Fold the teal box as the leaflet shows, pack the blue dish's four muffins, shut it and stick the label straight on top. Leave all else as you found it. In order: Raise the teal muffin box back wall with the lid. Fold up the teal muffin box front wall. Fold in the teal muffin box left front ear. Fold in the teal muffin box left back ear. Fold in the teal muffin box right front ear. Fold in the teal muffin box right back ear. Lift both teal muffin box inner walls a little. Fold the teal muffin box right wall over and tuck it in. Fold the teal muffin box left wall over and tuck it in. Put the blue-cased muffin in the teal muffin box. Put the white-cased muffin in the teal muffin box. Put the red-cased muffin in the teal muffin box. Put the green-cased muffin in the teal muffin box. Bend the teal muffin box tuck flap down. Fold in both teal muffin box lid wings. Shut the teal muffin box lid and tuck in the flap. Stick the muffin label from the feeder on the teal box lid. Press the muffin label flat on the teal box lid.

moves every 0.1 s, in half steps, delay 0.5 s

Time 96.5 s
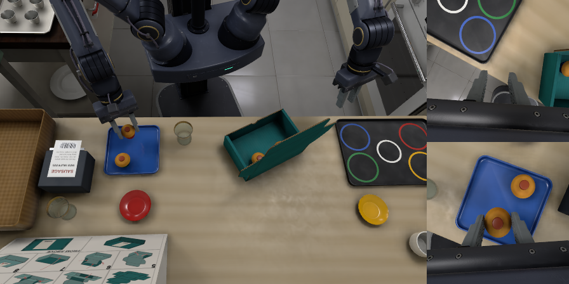C566 R449704344519591464412500453042e405614426 L613686364512597477411500455033e589605450

R612520506e618438479
R622540507
R625548508
R624550506
R624552506
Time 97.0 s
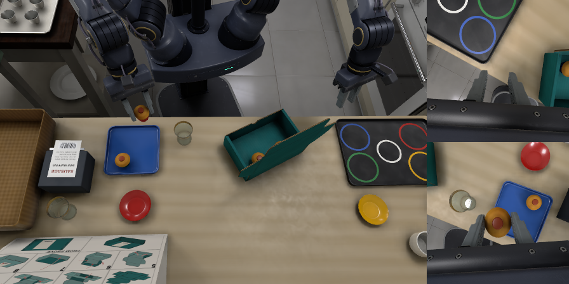C566 R463679345519591464412500453041e411609429 L613687364512597477411500455033e589605450

R624550506
R625540508
R629526506
R631512506
R634504507
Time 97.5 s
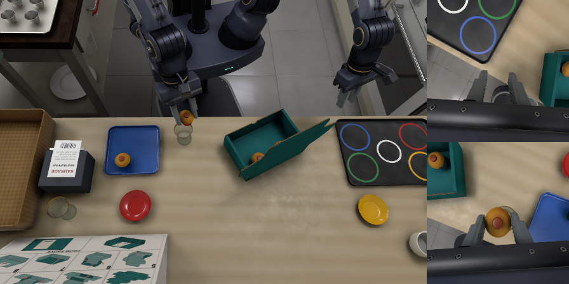C566 R494686346518592464412499453041e450596426 L613687364512597477411500455033e589605450

R634502507
R625504508
R604518511
R579538512e568540502
R546560508
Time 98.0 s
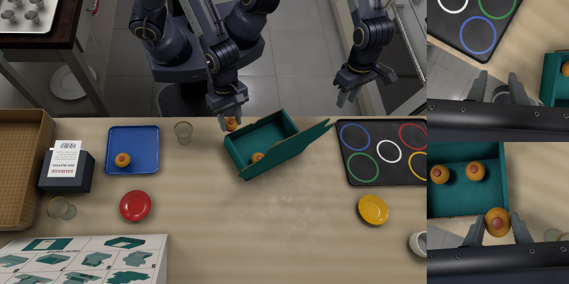C566 R530697347519592464412499453041e481599422 L613687364512597477411500455033e589605450

R523574500499500498508
R508568493
R503554494
R501532497
R499518498500498500518
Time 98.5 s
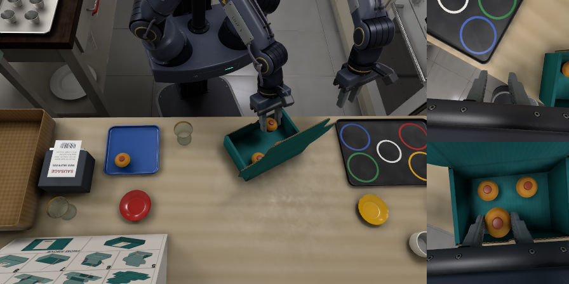C566 R559701350519591464412500453041e503609422 L613687364512597477411500455033e589605450

hold
R497500499500500500500
hold
hold
hold
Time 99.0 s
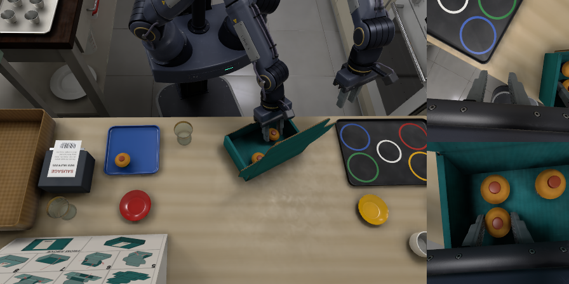C566 R563716349519591464412500453041e511616418 L613687364512597477411500455033e589605450

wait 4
R497498502
hold
hold
hold
R492472507
R488442514
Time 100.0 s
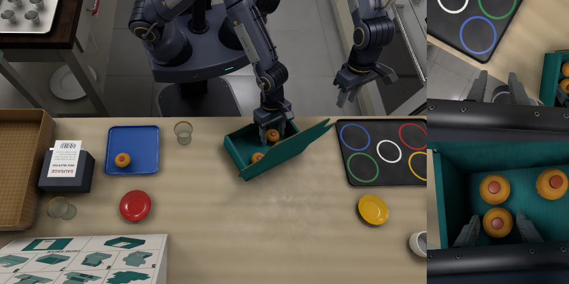C566 R563718349519591464412500452059e511616417 L613687364512597477411500455033e589605450

R478420518
R463418512
R432430498
R401450486
R376466478
R367476476
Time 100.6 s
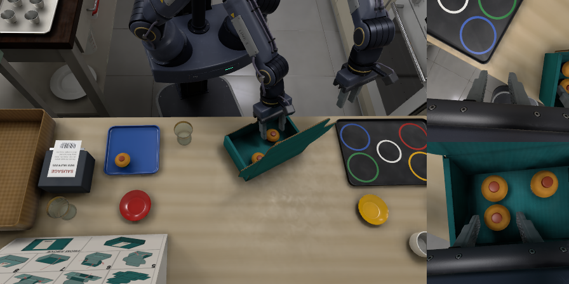C566 R562710350519591464412500452059e508613420 L613687364512597477411500455033e589605450

R366480477e408470494
R366480477e407476496
R368480478
R367480476
R366480477500502500500
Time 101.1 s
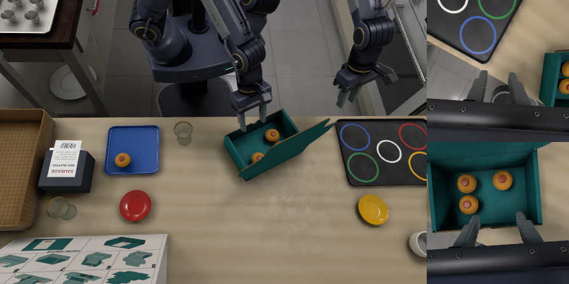C566 R540696348520591464412500452059e490602422 L613687364512597477411500455033e589605450

R368480478500504500500
R367480476501508502500
R370482477499510503500
R370482477498510501500
R370488477500510500500
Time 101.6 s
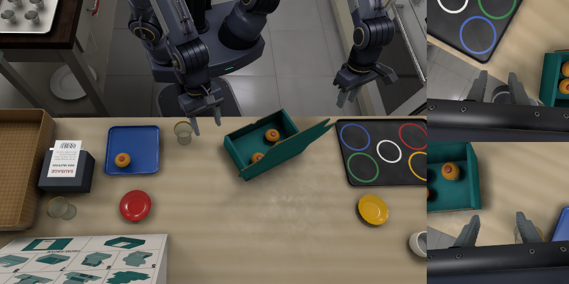C566 R505691342520591464412500452059e463596421 L613687364512597477411500455033e589605450

R380512478500512500500
R397544482501512502500
R409572484499510503500
R419584485498510501500
R436570489
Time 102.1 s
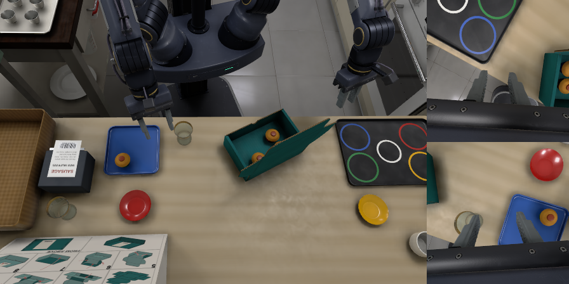C566 R471686335518591463409500458059e441597423 L613687364512597477411500455033e589605450

R455542494500504500500
R476518498
hold
R499498503
hold
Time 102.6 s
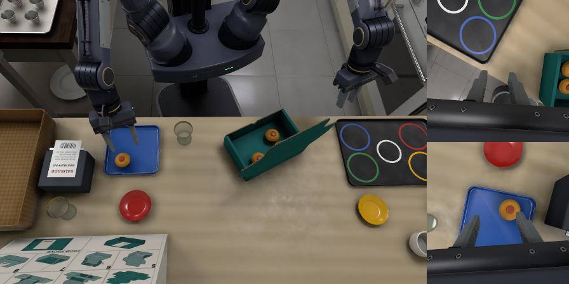C566 R447701330514591462405500467059e443598416 L613687364512597477411500455033e589605450

hold
hold
R501498502
hold
R502498503
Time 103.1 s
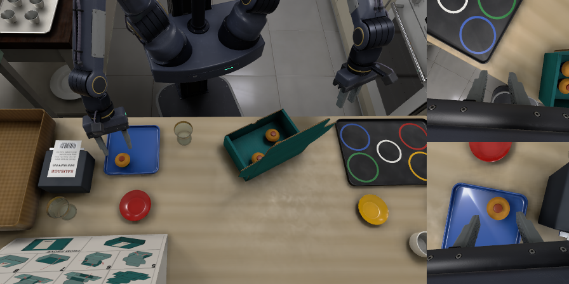C566 R442705330513591461405500468059e443600411 L613687364512597477411500455033e589605450

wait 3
R502520492
R506540483
R507552477
R507550480
R504536486
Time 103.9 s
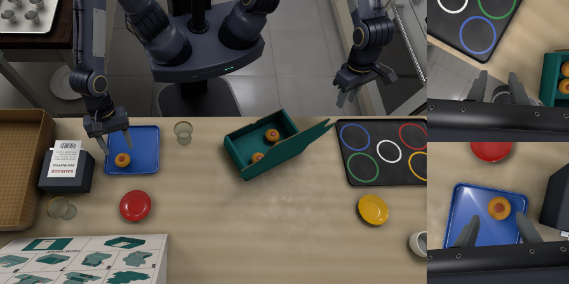C566 R443705330513591461405500468059e443600411 L613687364512597477411500455033e589605450

R503516494
hold
R501500502
R501498502500500500497
hold
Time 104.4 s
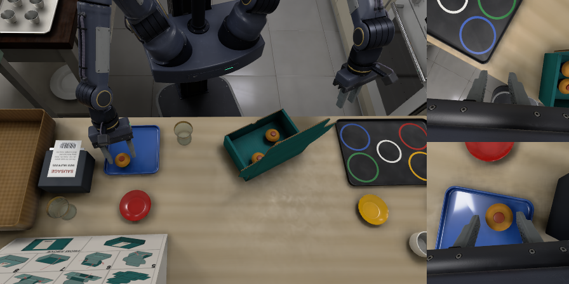C566 R444713326513591462405500468059e446603401 L613687364512597477411500455033e589605450

hold
R498500501500500500497
hold
R499498503500500500497
hold
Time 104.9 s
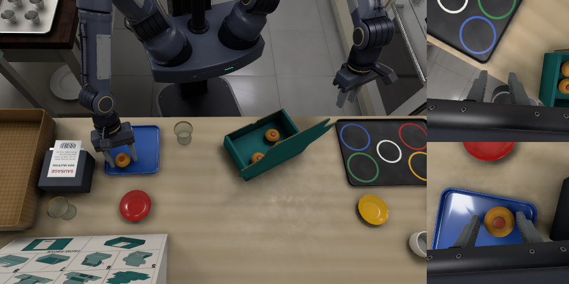C566 R444717325513591462405500468058e446605398 L613687364512597477411500455033e589605450

R499498503500500500497
hold
R500500500500500500497
hold
hold
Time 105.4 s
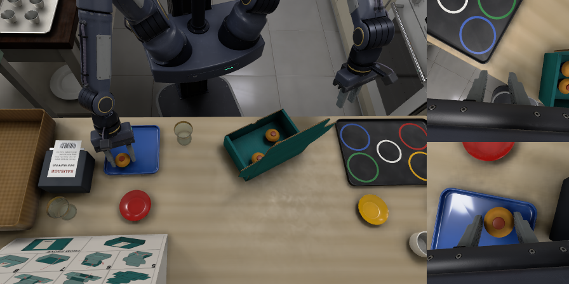C566 R444717324513591462405500468050e446605398 L613687364512597477411500455033e589605450

hold
R499498503
R499498503498500501497
R499498503498500501496
R501498502500500500508
hold
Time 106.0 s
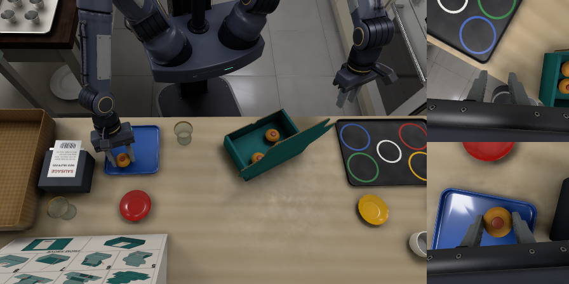C566 R444717324513591462405500468045e446605398 L613687364512597477411500455033e589605450

R498500501500500500508
hold
R499498503
hold
R501494502
R500478504
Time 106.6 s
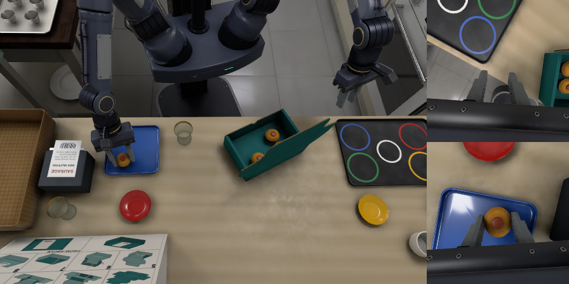C566 R444717325513591462405500468043e446605398 L613687364512597477411500455033e589605450

R502454508500500500508e512484532
R515428510500498500500e514476552
R534410510500496500500e508474565
R548392511500494500500e495474575
R557386510500492500500e483480573
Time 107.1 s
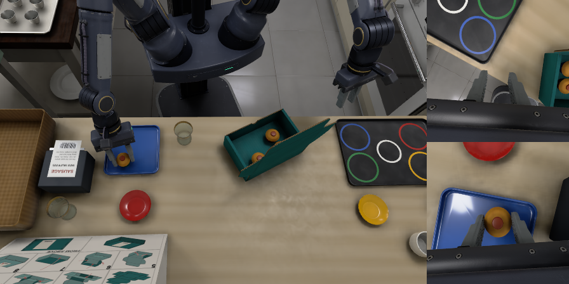C566 R444716325513591462405500468042e446604398 L613687364512597477411500455033e589605450

R562384510500492500500e472488563
R566400510500492500508
R584440513500492500500
R604484515500492500500
R624514518500490500500
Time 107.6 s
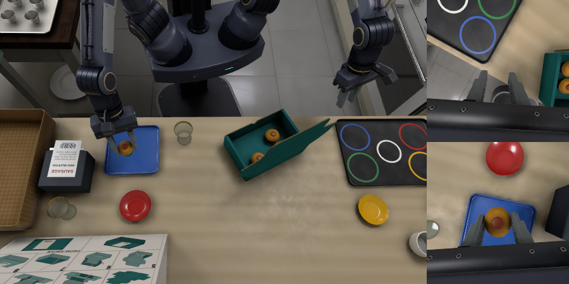C566 R450698327514591462406500466041e447599413 L613686364512597477411500455033e589605450

R628530520499490498500
R630536521499492498500e586498484
R629538522499492498500e593504485
R627540518
R624546518500496500500
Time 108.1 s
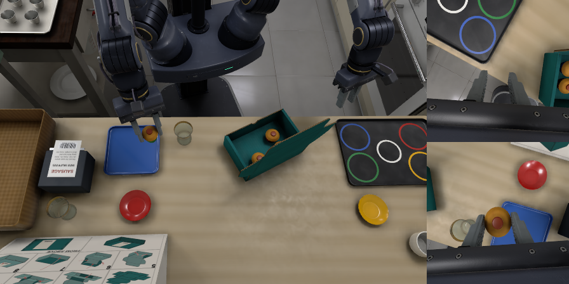C566 R473679330516592463409499459041e445597422 L613687364512597477411500455033e589605450

R622544519
R622540519
R621530520
R614526521
R586536519
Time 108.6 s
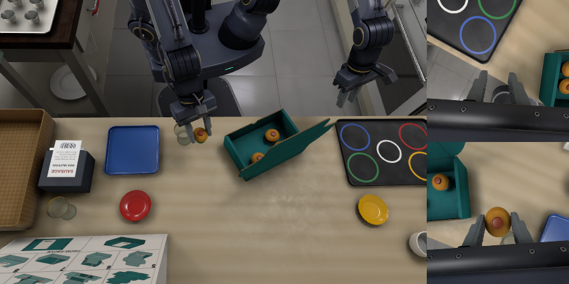C566 R504688334519591464412499453040e466597419 L613687364512597477411500455033e589605450

R557554515
R528570504
R511574496
R503558494
R500538496
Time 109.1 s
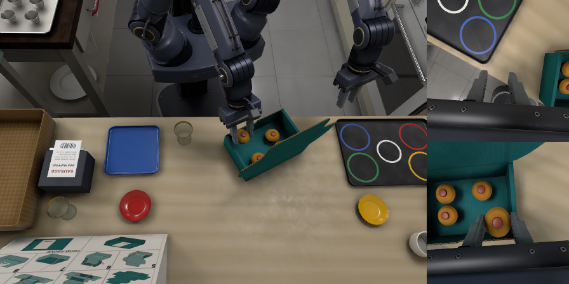C566 R538699339518592464412499452040e490603417 L613687364512597477411500455033e589605450

R499520498
R498508501499500498519
R498502501
hold
hold
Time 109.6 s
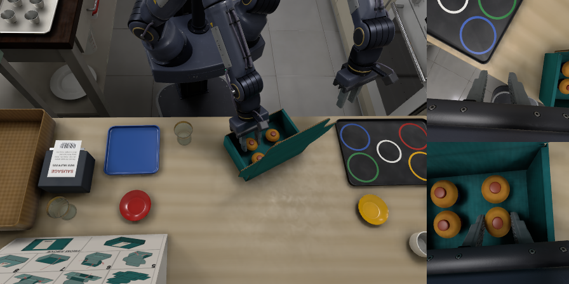C566 R544715339519591464412499452040e501611412 L613687364512597477411500455033e589605450

hold
hold
hold
hold
hold
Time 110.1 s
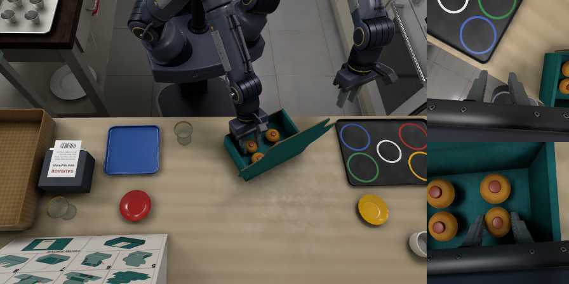C566 R544718339519591464412500452048e503612410 L613687364512597477411500455033e589605450

hold
R496498500
hold
R496500500
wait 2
R493470509e492488518 L492488498503490512500
R490440515500500500475e478474534 L484476496508478525500
R484420516502494499500e459464533 L480468493511472535500
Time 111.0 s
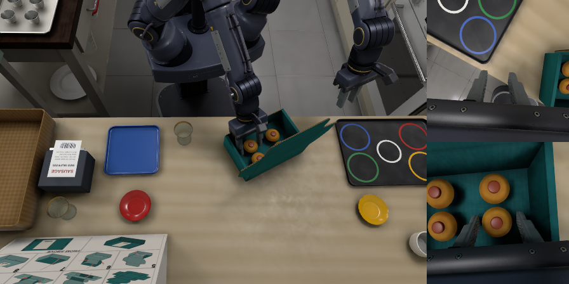C566 R544718338519591464412500452059e502612410 L613687364512597477411500455033e589605450

R478422510501488497500e442464520 L477466493512468540500
R466428497500474496500 L477464493513466541500
R457438486499458494500 L476464491513466541500
R448444475498448492500 L476464491514466543500
R446448471498446492500 L476464491514466543500
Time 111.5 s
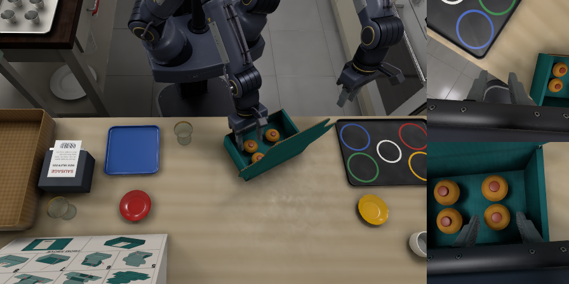C566 R543710340520591464412500452059e500609414 L611684364502598481416492446033e589605449

R449452465498446492500 L477462493513466541500
R451458457497444490500 L478464490513466541500
R453464451497444490500 L477470485513466541500
R454468446497444490500 L479476480513466541500
R455470443498444492500 L480480474514466543500
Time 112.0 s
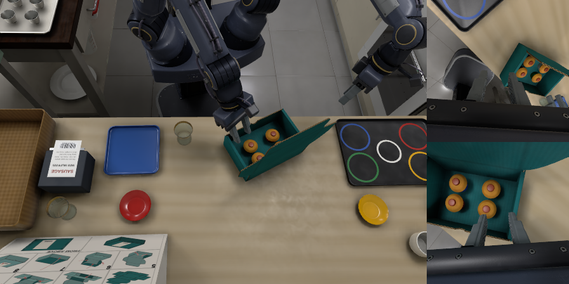C566 R533693337534590472432503427034e477601411 L606675361470595488443473422033e593610441

R459472445498446492500 L480482470513466541500
R476472447497444490500 L481484467512466544500
R500474453497446490500 L479484468511466542500
R530476457498444492500 L481486467513466541500
R549476462498446492500 L481484467513466541500
